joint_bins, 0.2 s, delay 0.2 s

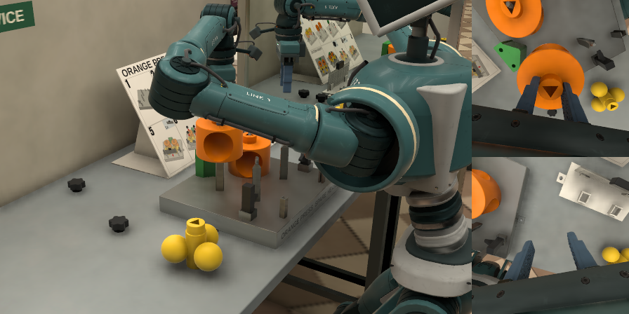R joints 120 53 -101 110 -69 96 23, 410 -226 208, 0 0 -100, 55 -84 0, 52. L joints 110 33 -86 104 -70 99 -62, 407 102 219, 0 0 -100, -70 71 0, 34. Torso joints 364. Base. Camera -236 1103 644, 47 -79 -40, -86 -52 1

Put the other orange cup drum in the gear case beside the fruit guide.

128 128 128 128 128 128 128 121 128 128 128 129 128 128 128 1 128 128 128 128
